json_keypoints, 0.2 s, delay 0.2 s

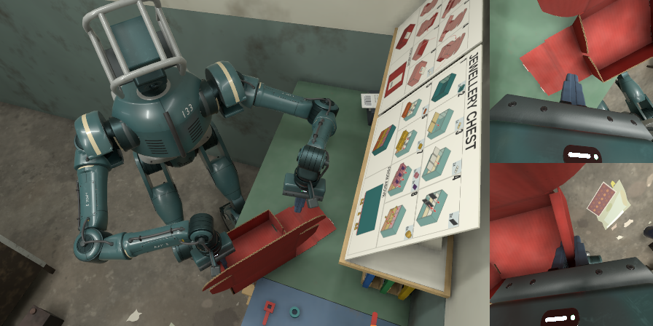R 492 -40 44, 18 1 -98, 7 -100 0, 12. L 463 237 117, 6 -20 -98, -58 -80 13, 0. Base. Camera 882 -35 1041, -56 18 -81, 44 89 -11
{"right": {"points": [470.2, -41.3, 162.1, 490.5, -24.1, 44.0, 492.7, -56.1, 44.1]}, "left": {"points": [456.3, 261.9, 234.6, 457.2, 229.3, 118.7, 468.8, 245.3, 116.0]}, "base": [0.0, 0.0, 0.000]}

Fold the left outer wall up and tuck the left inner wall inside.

{"right": {"points": [472.3, -29.8, 161.6, 492.6, -12.7, 43.8, 496.0, -39.0, 43.5]}, "left": {"points": [433.4, 354.2, 209.5, 442.5, 309.1, 98.2, 447.4, 328.2, 92.8]}, "base": [-0.1, 0.0, 0.000]}
